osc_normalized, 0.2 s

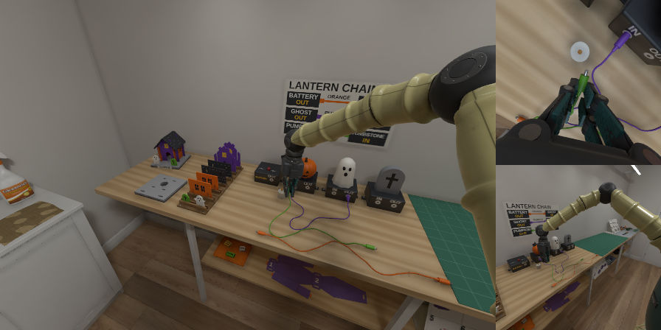R 858 -83 89, 0 1 -100, 10 -99 -1, 12. Base. Camera 140 10 612, 86 10 -49, 12 -99 0

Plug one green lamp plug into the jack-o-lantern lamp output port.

[0.094, -0.304, -0.051, -0.006, -0.006, -0.322, 0.99, 0.000, 0.000, 0.000]
